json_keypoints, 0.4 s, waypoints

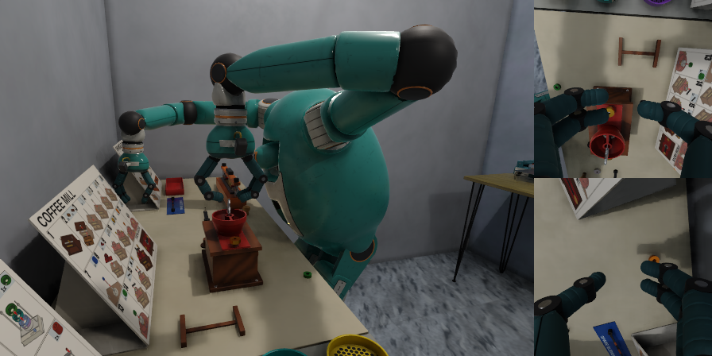R 554 -106 138, 4 -1 -100, 97 -25 4, 39, tips 0 -28 145, 12 27 146, -12 27 146. L 327 341 252, 1 1 -100, 100 1 1, 28, tips 0 23 129, 12 -22 130, -12 -22 130. Base. Camera 427 915 442, -28 -93 -24, -96 28 2
{"right": {"points": [549.5, -105.8, 257.6, 525.7, -99.2, 136.6, 582.3, -113.7, 138.8], "thumb": [0.0, -28.1, 145.0], "index": [11.5, 27.5, 146.2], "middle": [-11.5, 27.5, 146.3]}, "left": {"points": [325.9, 340.5, 372.2, 350.9, 341.4, 252.4, 302.9, 341.1, 252.0], "thumb": [0.0, 23.2, 129.3], "index": [11.5, -22.2, 130.3], "middle": [-11.5, -21.7, 130.4]}, "base": [0.0, 0.0, 0.000]}

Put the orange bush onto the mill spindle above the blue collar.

{"right": {"points": [606.6, -148.0, 209.3, 582.7, -141.7, 88.3, 639.3, -155.4, 90.5], "thumb": [0.0, -28.0, 145.0], "index": [11.5, 28.0, 146.1], "middle": [-11.5, 27.6, 146.2]}, "left": {"points": [325.8, 340.9, 372.5, 350.9, 341.7, 252.7, 302.5, 341.4, 252.3], "thumb": [0.0, 23.1, 130.1], "index": [11.5, -22.9, 130.0], "middle": [-11.5, -21.9, 130.5]}, "base": [-0.1, 0.1, 0.000]}
